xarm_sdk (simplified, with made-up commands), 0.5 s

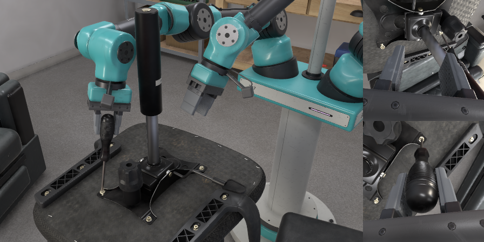R 895 -113 971, 28 5 -96, 83 -51 22, 33. L 720 16 1000, 47 -13 -87, 88 8 47, 49. Camera 1319 519 1450, -63 -57 -53, -67 74 0
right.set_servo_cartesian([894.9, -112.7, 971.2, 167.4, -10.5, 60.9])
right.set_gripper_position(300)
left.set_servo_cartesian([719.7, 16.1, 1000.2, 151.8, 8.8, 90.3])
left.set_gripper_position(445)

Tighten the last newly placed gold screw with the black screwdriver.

right.set_servo_cartesian([893.7, -113.1, 967.9, 182.2, -15.4, 0.2])
right.set_gripper_position(0)
